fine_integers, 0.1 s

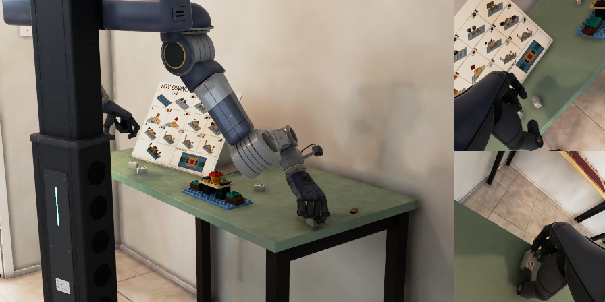R 311 -439 766, 0 0 -100, -41 -91 0, 19, tips 16 23 106, 17 70 107, 6 43 74, -10 40 66, -21 39 59. L 381 290 888, 0 0 -100, -82 58 0, 25, tips 16 -19 106, 16 -74 108, 7 -44 74, -10 -40 66, -21 -39 59. Base. Camera -1294 -1235 1413, 81 54 -24, 55 -83 -1
31147,-43902,76581,30687,-6539,-41,1876,1646,2280,10610,1695,6975,10724,604,4337,7411,-1000,4005,6592,-2101,3875,5914,38134,28979,88824,14443,-27849,34,2489,1628,-1918,10611,1631,-7428,10777,663,-4386,7368,-973,-4001,6577,-2122,-3851,5927,0,0,0

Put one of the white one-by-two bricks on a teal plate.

31139,-43904,76584,30687,-6541,-42,1467,1665,2537,10616,1789,6672,10779,604,4343,7450,-1006,4013,6640,-2137,3877,5996,38128,28982,88822,14443,-27849,36,2544,1617,-1925,10653,1608,-7412,10769,664,-4386,7378,-977,-3992,6577,-2078,-3860,5911,-9,5,-1
